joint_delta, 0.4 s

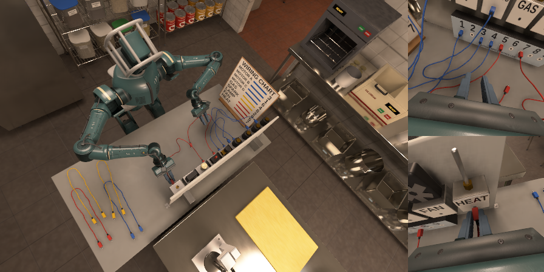R joints 113 50 -107 105 61 -66 71, 597 -248 179, 72 -9 -68, -13 -99 0, 13. L joints 109 54 -106 135 49 -76 89, 467 181 132, 73 0 -68, 0 -100 0, 24. Torso joints 332. Base. Camera 721 -419 1267, -15 41 -90, 71 68 19

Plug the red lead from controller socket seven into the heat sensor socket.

R497483489461501524489487 L497498499494499503498500 B500500500
